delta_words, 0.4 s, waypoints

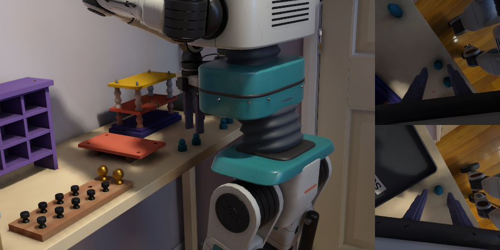R 123 452 1673, 0 100 0, 33 0 -94, 52. L 5 455 1459, 0 100 0, 50 0 -87, 52. Base. Camera 510, -1 29 96, 100 4 0

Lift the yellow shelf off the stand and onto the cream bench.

R left 37 up 96 away 18 cw 37 L left 41 up 100 away 16 ccw 9 B500500500
